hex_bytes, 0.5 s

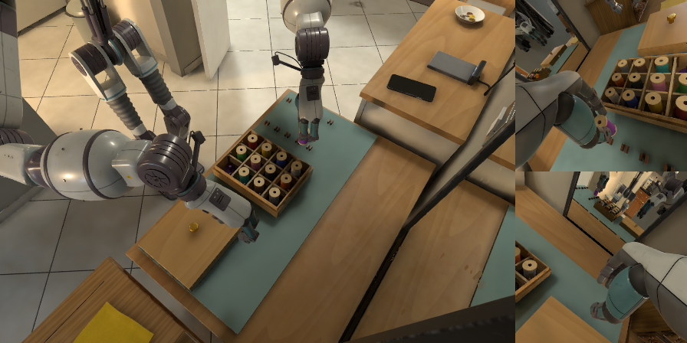R -65 716 290, -1 100 1, 89 1 -46, 42, tips 21 27 153, 30 89 154, 6 89 154. L 135 778 625, 0 100 1, -14 -1 99, 23, tips 22 -34 153, 30 -78 155, 6 -79 154. Camera 899, -1 85 52, 100 1 0

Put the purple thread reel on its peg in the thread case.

800800800800800800A52800800800800800800800800800C1972472780380180DECC800800800800800800800800800
